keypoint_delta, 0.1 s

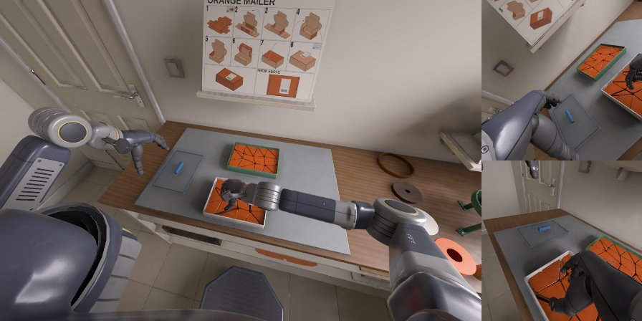R -63 574 281, -43 89 -14, -30 0 95, 35, tips 15 13 125, 15 80 125, 7 44 74, -10 40 66, -21 39 59. L -289 406 348, 0 100 0, -39 0 -92, 96, tips 15 12 123, 21 -105 124, 4 -106 125, -13 -106 121, -28 -104 103. Base. Head 13 50. Camera 669, 0 77 64, 100 0 0

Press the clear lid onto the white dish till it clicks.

R513495502498501505503502497t500500500i500500500m500500500r500500500l500500500 L499505504505500520496500478t500483502i500513501m500512500r500512500l500508504 B500500500
